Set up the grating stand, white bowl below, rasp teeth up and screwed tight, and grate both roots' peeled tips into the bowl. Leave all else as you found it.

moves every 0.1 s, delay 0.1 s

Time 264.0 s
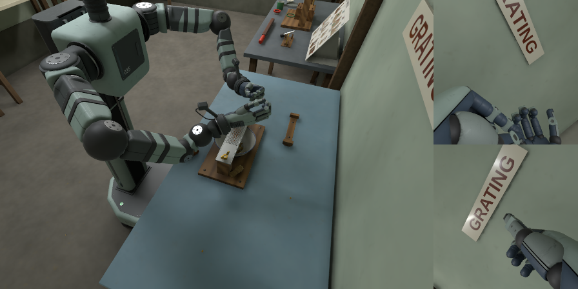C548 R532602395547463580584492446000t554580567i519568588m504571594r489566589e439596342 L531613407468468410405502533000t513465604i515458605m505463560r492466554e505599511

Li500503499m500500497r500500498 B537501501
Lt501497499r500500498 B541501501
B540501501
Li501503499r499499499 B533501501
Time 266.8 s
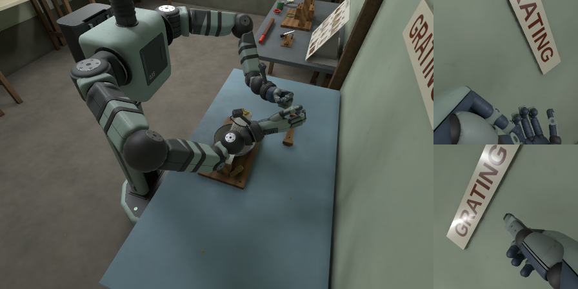C548 R555602389547463580584492447000t554580567i519568588m504571594r489566589e462596335 L553613400469468410405502532000t512468604i515459605m505464560r491466554e527599504

R489521492482487498500 L510499538519497487500t500502499i499494501
R487526490479484498500 L513497547523496484500t500513500i498481503m500500501r500500501
R486526491479483499500 L512498547523497483500t500521500i498475502m500500502r500500502
R487527489478483499500 L513498546524497483500i499479500m500500502
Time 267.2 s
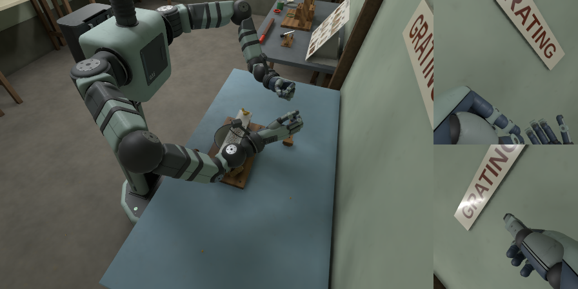C548 R551610386534480592591481462000t554580567i519568588m504571594r489566589e460594333 L557614412470493405405510530000t512470604i514455606m505464560r491466554e524588516

R488526489478484499500 L513499544523497484500i499485498
R488526491478484498500 L512498543523497484500t501504500
R487526492478483498500 L512499544524497484500i500497499
R487526492478483498500 L511498544524497484500
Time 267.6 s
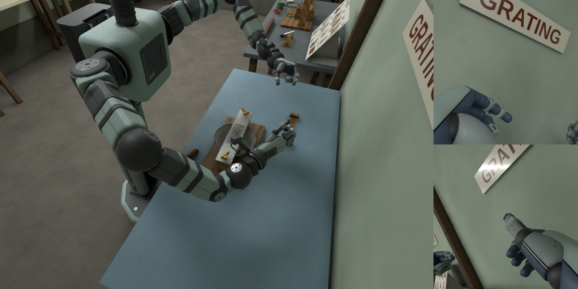C548 R546623382511511599596473492000t554580567i519568588m504571594r489566589e460593333 L563615431477531408408523531027t512488604i513434606m505464562r491466556e516574531

R487526492479484499500 L512498543523497484500t500499500i500501500
R487526493479484499500 L511498543523497483500
R486527493478483498500 L512499543523496483500i499501499e479482512
R486527493478483498500 L511499542524496484500t500499500i500501499e481483509
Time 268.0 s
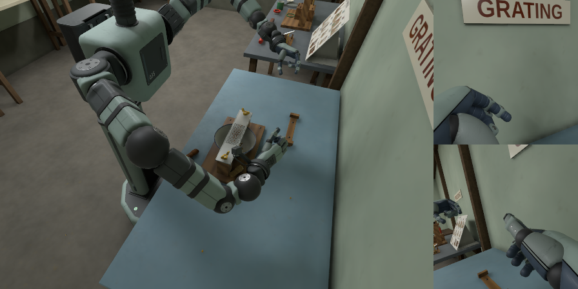C548 R540635378489541591594474523000t554580567i519568588m504571594r489566589e464594336 L569616449493564423413533536026t512488605i513434606m505464562r491466556e506564539

R487527493478484498500 L511500542524497484500e483483505
R487527494478484498500 L511499542523497484500
R486526494478483498500 L511500542523496484500
R485527495478483499500 L511501541524496483500
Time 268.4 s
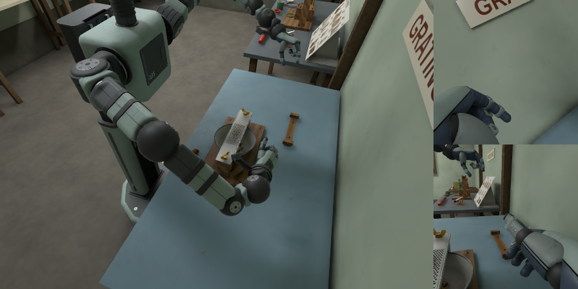C548 R534648374471567568584484551000t554580567i519568588m504571594r489566589e469594341 L576617468514585449419540544025t512487605i513435605m505464562r491466556e497557542

R486525495480485499500 L510501539522497484500
R491516496487491499500 L505500524514498491500
L501499508505499497500
L499499500
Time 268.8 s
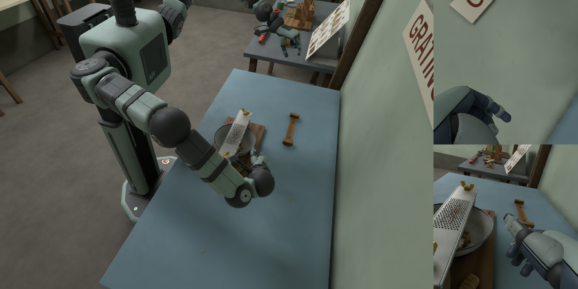C548 R530659371461583541572500569000t554580567i519568588m504571594r489566589e475590347 L581617484534591475426542552025t512487605i513435605m505464562r491466556e493552542

hold
hold
hold
R498499501
R497498502 L498499499
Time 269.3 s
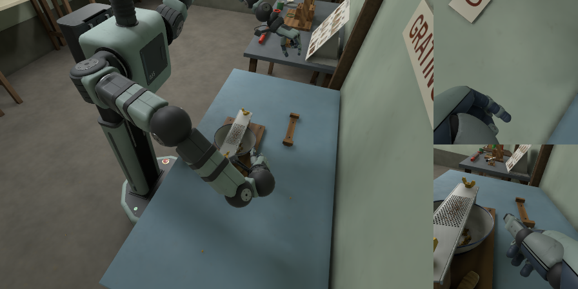C548 R530659371461583540572500570000t554580567i519568588m504571594r489566589e475590347 L581617484534591476426542552025t512487605i513435605m505464562r491466556e493551542

hold
hold
hold
Rt502498501i500500502m500499500
Rt510483511i499505509m500492497r500496499
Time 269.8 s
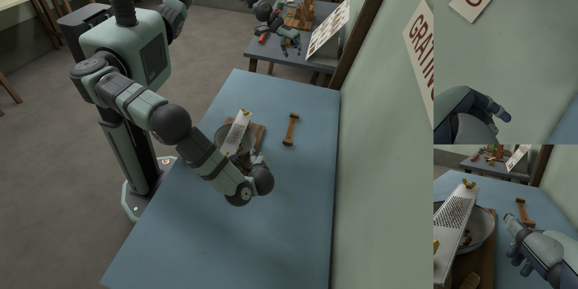C548 R529658371461583540572500570000t554580567i519568588m504571594r489566589e475589348 L581617484534591476426542552025t512487605i513435605m505464562r491466556e493551542

Rt506457527i496513515m500477488r501483492
Rt484433536i495516514m500470478r502472479
Rt453426527i495512507m501476476r502474471
Rt456446513r502484476
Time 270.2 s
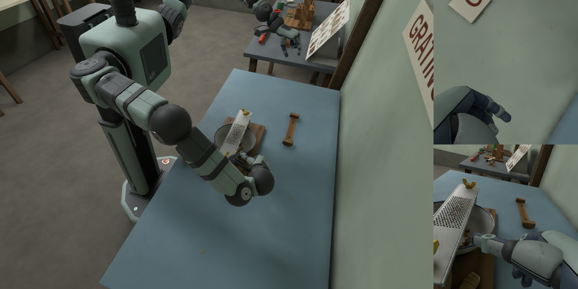C548 R529659371461583540572500570020t556532598i515584604m504545578r490544576e475589348 L581617484534591476426542552025t512487605i513435605m505464562r491466556e493551542

Rt468470500i498504499r501494486
Rt487487497m500498495
Rt493495498m500498496r500499497
hold
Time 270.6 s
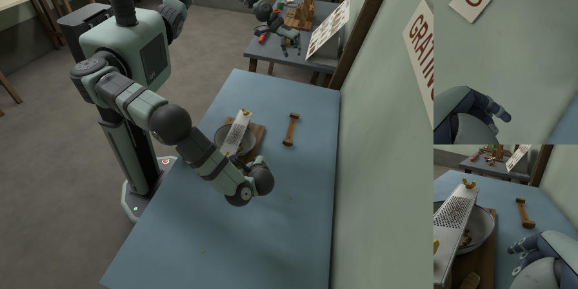C548 R529659371461583540572500570060t515491604i513589604m505537565r491534557e475589348 L581617484534591476426542552025t512487605i513435605m505464562r491466556e493551542

R496508503t498501500i500498501
R492522508m500500499
R489530511
R489527510
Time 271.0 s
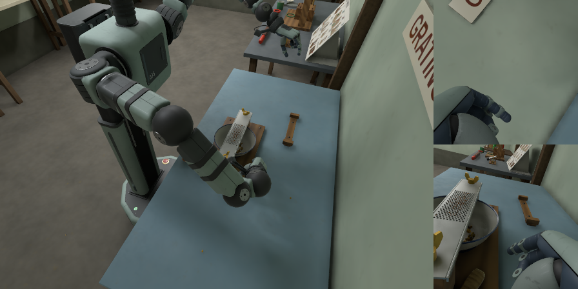C548 R528665373461583540572500570059t513491603i513588604m505536563r491533555e476590348 L581617484534591476426542552025t512487605i513435605m505464562r491466556e493551542

R491521508
R491518507
R492513505
R496505503
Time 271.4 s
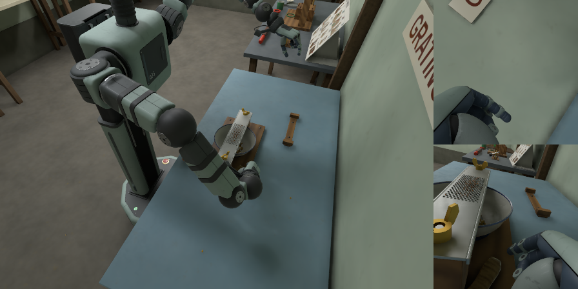C548 R525674377461583540572500570058t513491603i513588604m505536562r491533555e478594350 L581617484534591476426542552025t512487605i513435605m505464562r491466556e493551542

hold
hold
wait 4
R499500499
hold
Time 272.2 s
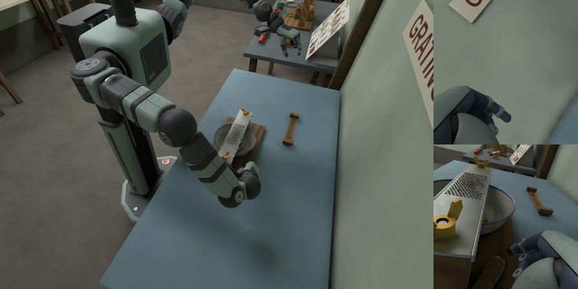C548 R524675377461583540572500570058t513491603i513588604m505536562r491533555e478594351 L581617484534591476426542552025t512487605i513435605m505464562r491466556e493551542

hold
hold
R496501502t500502501i500498501
R494504504
R494505506
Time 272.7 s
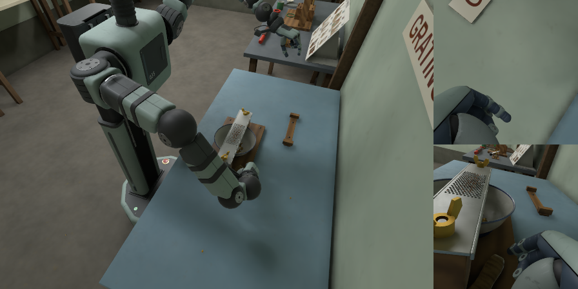C548 R524675377461583540572500570058t513491604i513587604m505536562r491533555e478595351 L581617484534591476426542552025t512487605i513435605m505464562r491466556e493551542

R495505505
hold
hold
R498499500
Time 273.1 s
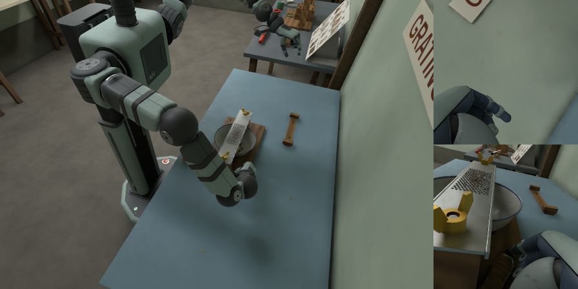C548 R523677379461583540572500570055t513493604i513584605m505536562r491533555e479595352 L581617484534591476426542552025t512487605i513435605m505464562r491466556e493551542

Rt500503500i500498500
Rt500505500i500496500
Ri500497500
Rt500504500i500500499
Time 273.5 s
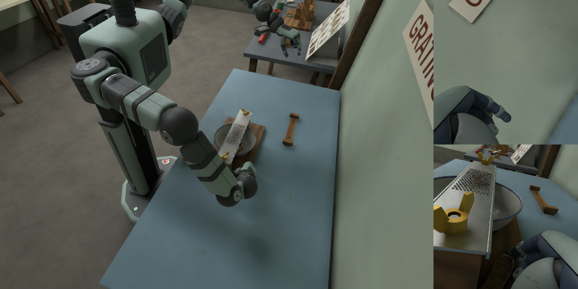C548 R522677379461583540572500570048t513497605i513579607m505536562r491533555e479594352 L581617484534591476426542552025t512487605i513435605m505464562r491466556e493551542

Rt500505500i500502499
Rt500505500i500503498
Rt500505500i500508498
Rt499505500
Rt499505500
Rt499505500
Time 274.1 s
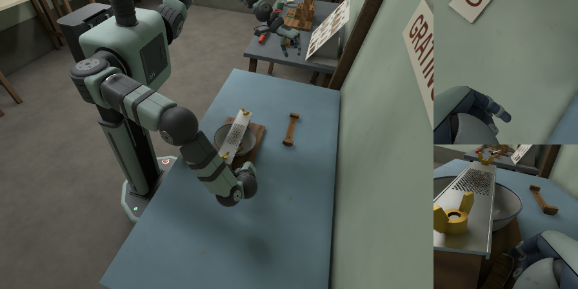C548 R522677379461583540572500570044t513503604i513581606m505536562r491533555e479594352 L581617484534591476426542552025t512487605i513435605m505464562r491466556e493551542

hold
Rt499504500
Rt499504500
hold
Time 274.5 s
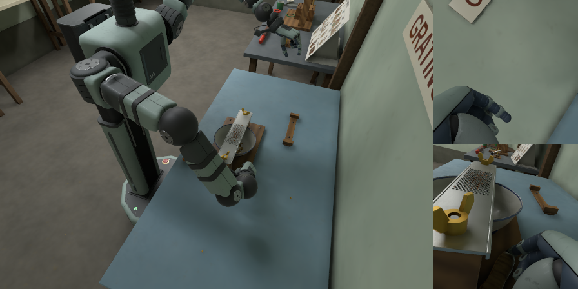C548 R522677379461583540572500570041t513506604i513584606m505536562r491533555e479594352 L581617484534591476426542552025t512487605i513435605m505464562r491466556e493551542

hold
Rt499503500
hold
hold
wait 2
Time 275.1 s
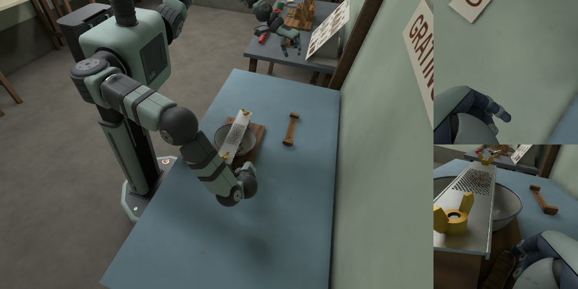C548 R522677379461583540572500570039t514508604i513584606m505536562r491533555e479594352 L581617484534591476426542552025t512487605i513435605m505464562r491466556e493551542

Rt499501500i500498500
Rt500506500i500493502m500500498r500501499
Rt500512499i500487502m500500497r500500497
Rt500514499
Rm500500497r500500498
R499499500t499514498i500490501m500500497r500500498
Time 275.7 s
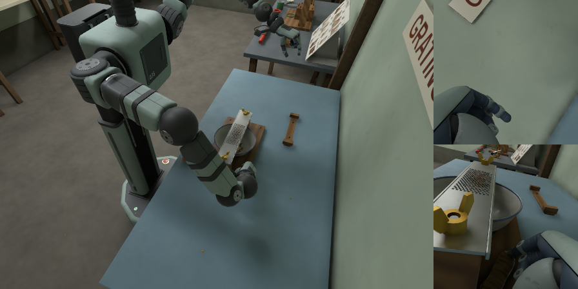C548 R522677379461583540572500570036t514509605i513579607m505537560r491534553e479594352 L581617484534591476426542552025t512487605i513435605m505464562r491466556e493551542

R500497499r500500498
R502493498t500514498i501489501m500500497r500500498
R504487495i501487501r500500498
R507481492
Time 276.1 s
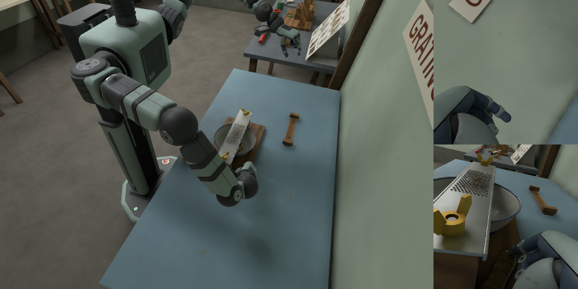C548 R523676378461583540572500570035t513511604i513580606m505537557r491534551e478594352 L581617484534591476426542552025t512487605i513435605m505464562r491466556e493551542

R506483492t501512499m500500498r500501498
R502491495
hold
Ri500488501m500501499r500501499
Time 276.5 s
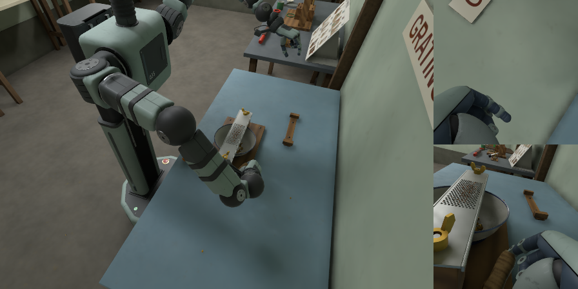C548 R526670376461583540572500570035t513511604i513579606m505537554r491535549e477592350 L581617484534591476426542552025t512487605i513435605m505464562r491466556e493551542

hold
hold
hold
R498500501t502514498i500489501r500501499
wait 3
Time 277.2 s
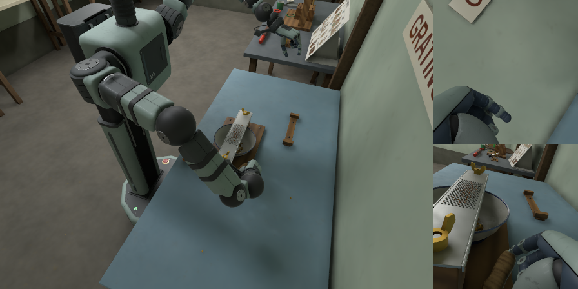C548 R526670376461583540572500570035t513511604i512579606m505538553r491536547e477592350 L581617484534591476426542552025t512487605i513435605m505464562r491466556e493551542

R509499498500507500500
R519499496500514500500
R523501494499517500500t500512499
R522502494499517499500
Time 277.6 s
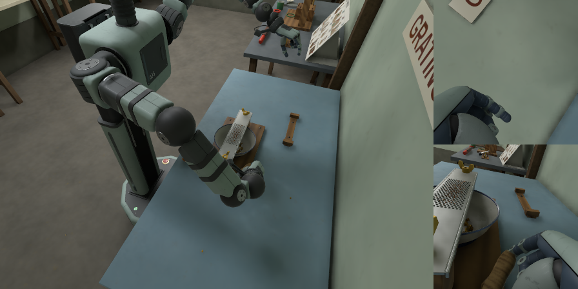C548 R530670375465583544578500562035t514511604i512580606m505538553r491536547e477593350 L581617484534591476426542552025t512487605i513435605m505464562r491466556e493551542

R522504495500517499500
R523505495500517500500
R522508494500517500500
R522510495500517500500
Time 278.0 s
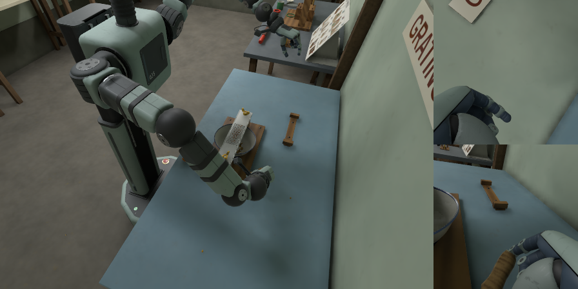C548 R540672373477583551591500541035t513511605i512580606m505538553r491536547e477594350 L581617484534591476426542552025t512487605i513435605m505464562r491466556e493551542

R517512496499514500500
R513513497499511499500
R507513498
R501512500500502500500
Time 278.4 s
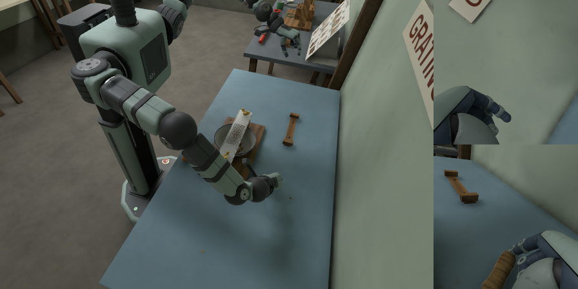C548 R549677371488583554598500522035t513511605i512580606m505538553r491536547e478598351 L581617484534591476426542552025t512487605i513435605m505464562r491466556e493551542

R499507500
hold
hold
hold
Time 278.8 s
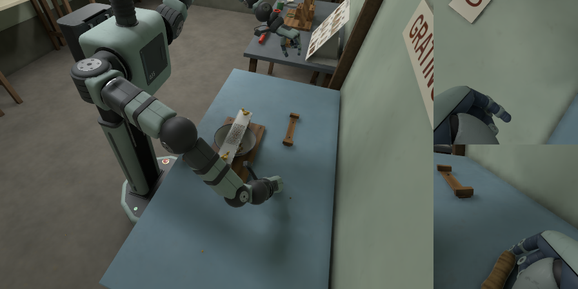C548 R550680371489583555598500520035t514511605i513580606m505538553r491536547e478602352 L581617484534591476426542552025t512487605i513435605m505464562r491466556e493551542

hold
R498502500
R498503500
R498499500
R498499500500500500500
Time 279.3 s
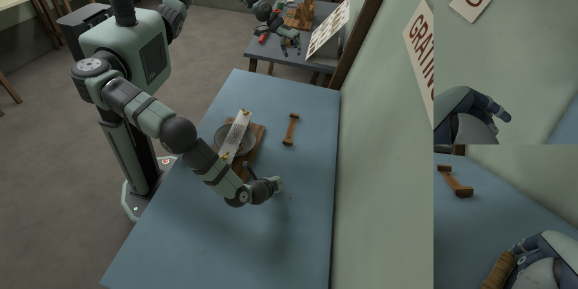C548 R550680371489583555598500520035t514511605i513580606m505538553r491536547e478602352 L581617484534591476426542552025t512487605i513435605m505464562r491466556e493551542

hold
hold
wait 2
Rt499510499i500490502
Rt499504500i500496501
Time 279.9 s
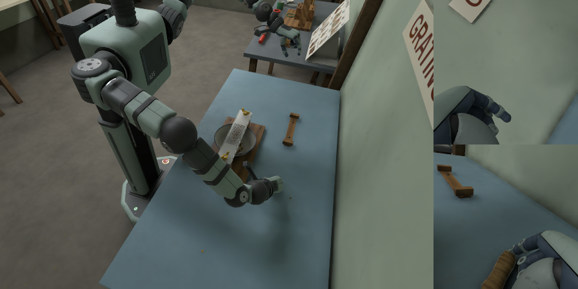C548 R550680371489583555598500520035t514511605i512580606m505538553r491536547e478601352 L581617484534591476426542552025t512487605i513435605m505464562r491466556e493551542

Rt500499500i501500500
Ri501500500
R498499501t500499500i500501500
Rt500499500
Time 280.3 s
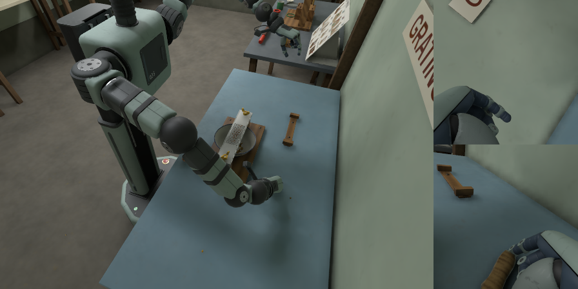C548 R550680371489583555598500520037t514509605i513581606m505538553r491536547e478601352 L581617484534591476426542552025t512487605i513435605m505464562r491466556e493551542

Rt500497500i500502500
Rt500491500i500505498m500499502r500499502
Rt499487500i500506498m500500505r500499504
Rt499488500m500499506r500499504
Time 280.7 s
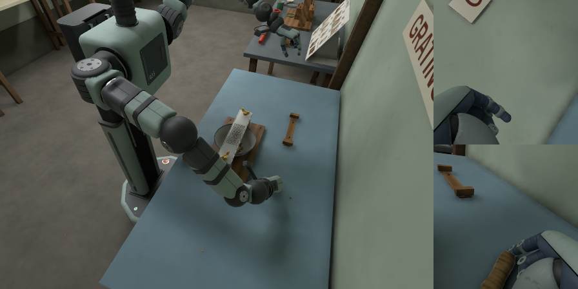C548 R550680371489583555598500520042t514506605i513584605m505537553r491536547e478601352 L581617484534591476426542552025t512487605i513435605m505464562r491466556e493551542

Ri500504499m500499506r500499505
Ri500502500m500500504r500499504
R499498499t500499500m500500503r500499504
R499491498i500499500
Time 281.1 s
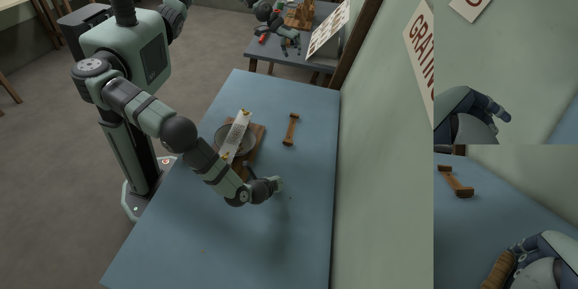C548 R550680371489583555598500520055t513494605i513588604m505536560r491535553e478601352 L581617484534591476426542552025t512487605i513435605m505464562r491466556e493551542

R500483497
R500472495i500499500
R500464493
R501459492
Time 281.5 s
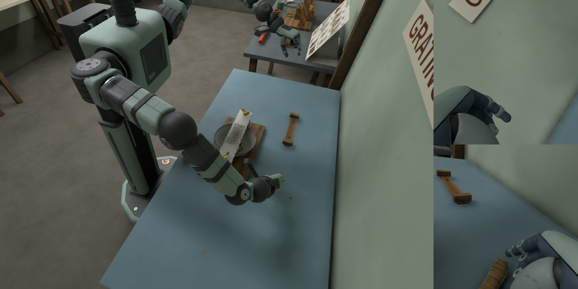C548 R550674370489583555598500520053t513494605i513583606m505536562r491534555e478595351 L581617484534591476426542552025t512487605i513435605m505464562r491466556e493551542

R501461493
R500474495
R499489498
hold
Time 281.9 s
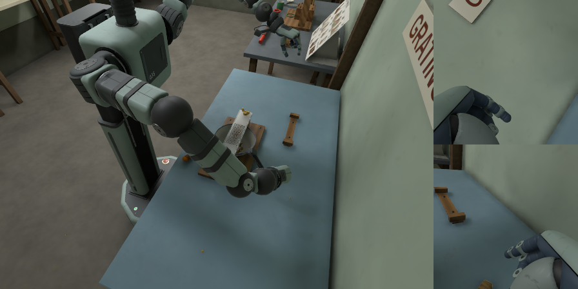C548 R551659367489583554598500520052t513494605i513581606m505536562r491534555e476584349 L581617484534591476426542552025t512487605i513435605m505464562r491466556e493551542

hold
hold
B493499495
B481497486
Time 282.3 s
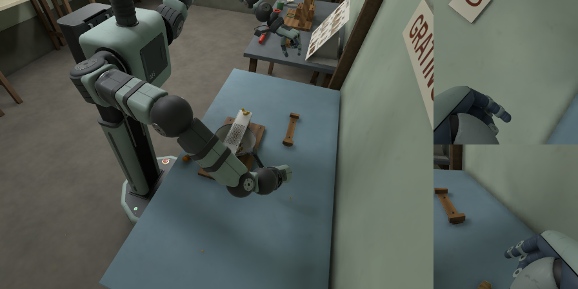C548 R551659367489583554598500520052t513494605i513581606m505536562r491534555e476584349 L581617484534591476426542552025t512487605i513435605m505464562r491466556e493551542

R496498500 B466496474
B454495465
B445494458
B439493454
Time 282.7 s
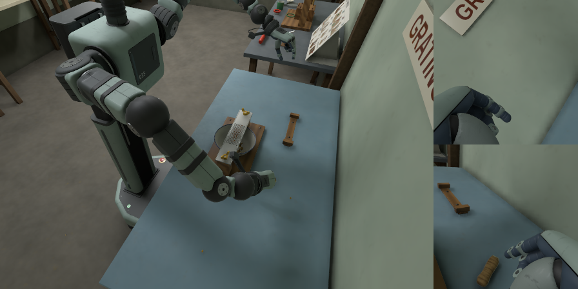C548 R533659361492583555599500513052t513494605i513581606m505536562r491534555e457583349 L571618476532591473429542557025t512487605i513435605m505464562r491466556e486551541

B438493453
B440494455
B448495460
B459496468
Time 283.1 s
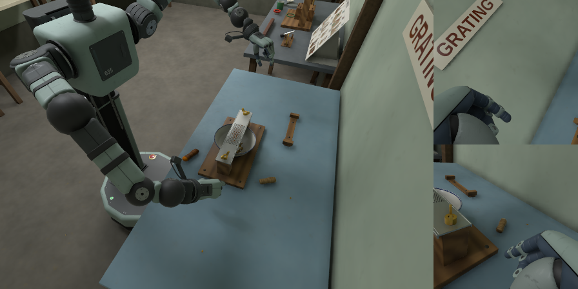C548 R494659353500583556600500500052t513494605i513581606m505536562r491534555e418584351 L547617462529591469438542566025t512487605i513435605m505464562r491466556e473551537

B471497478
B486498489
hold
hold
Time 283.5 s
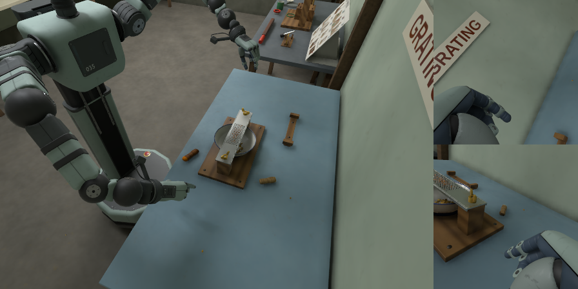C548 R474659352504583555600500493052t513494605i513581606m505536562r491534555e398585355 L535617457527591467443542570025t512487605i513435605m505464562r491466556e467552536

hold
hold
hold
hold
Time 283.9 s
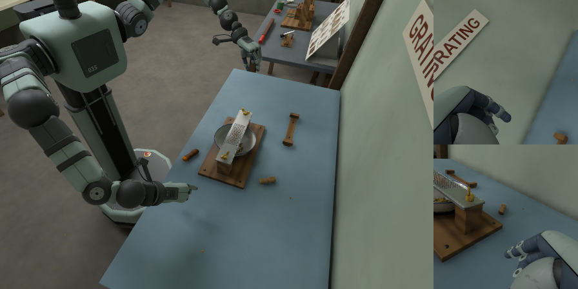C548 R476659351504583556600500493052t513494605i513581606m505536562r491534555e399584355 L537618456526591467442542570025t512487605i513435605m505464562r491466556e467551536

hold
hold
hold
hold
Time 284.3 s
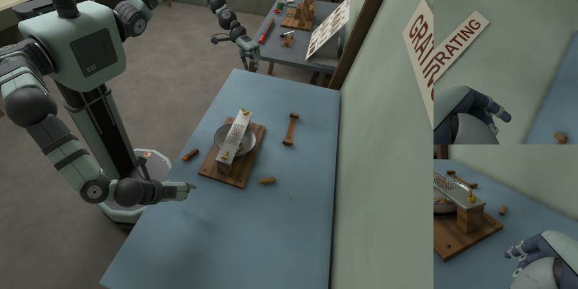C548 R475659352504583555600500493052t513494605i513581606m505536562r491534555e399584355 L536617456527591467442542570025t512487605i513435605m505464562r491466556e467551536

R496501518500508500500t500502500i500502499
R494504535500516500500t500505500i500498499
R492506545500521500500t500508500i500495499e511462521
R491508549500524500500t500510500i500494499e512470523
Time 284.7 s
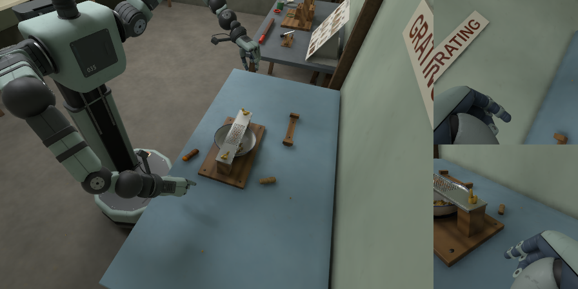C548 R475660358510583555598500482049t513496605i513580607m505536562r491534555e400576358 L536617456527591467443542570025t512487605i513435605m505464562r491466556e466551536

R491509550500525500500t500511500e513477524
R491509552501525500500t500510500i500495499e516484526
R491508552501525500500t500508500i500493500
R491508551500525500500t500502500i500496500
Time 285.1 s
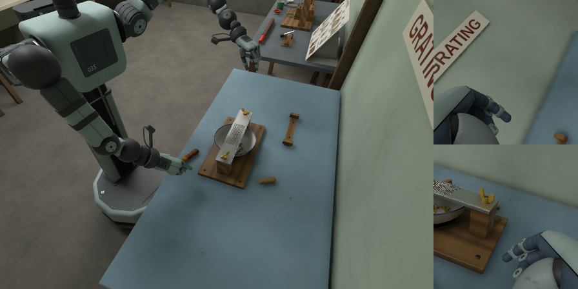C548 R473664379529582549586500449034t513508605i513573606m505536562r491534555e406565368 L536617456527591467442542570025t512487605i513435605m505464562r491466556e466552536

R493505541499519499500t500501500i500496500
R496502522500510499500t500499500i500499500
R498500505t500504499i500494499
Rt500501500i500498500
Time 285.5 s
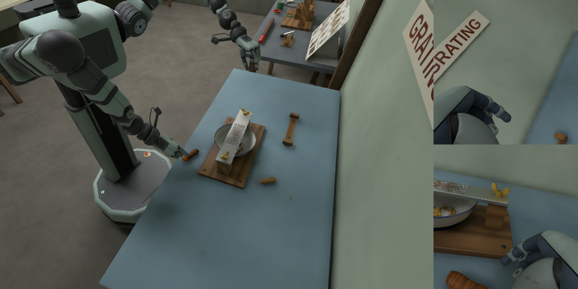C548 R471667396542582540569500428028t513511605i513568606m505536562r491534555e414564379 L536617457527591467442542570025t512487605i513435605m505464562r491466556e467551536

Rt500502500i500497500
Ri500501500
hold
R500499500
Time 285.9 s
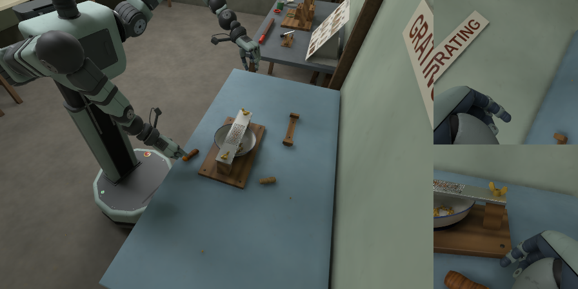C548 R471667395542582540569500427025t513513605i513564605m505536562r491534555e413564379 L536617456527591467443542570025t512487605i513435605m505464562r491466556e467551536

hold
hold
hold
hold
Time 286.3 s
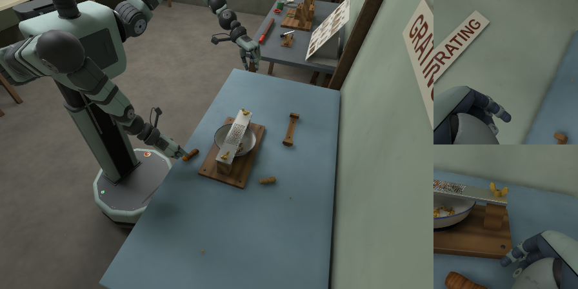C548 R471667395542582540569500428025t513513605i513565605m505536562r491534555e413564379 L536617456527591467442542570025t512487605i513435605m505464562r491466556e467551536

R502514502499497500500
R505528504499495500500
R505531505
R504523504
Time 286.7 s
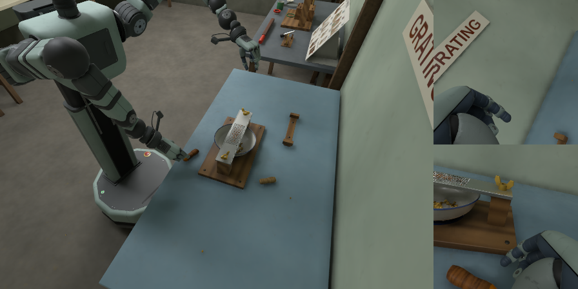C548 R472673396540582540572500430025t513513605i513565605m505536562r491534555e416569379 L536617457527591467442542570025t512487605i513435605m505464562r491466556e467551536

R501513503
hold
hold
hold
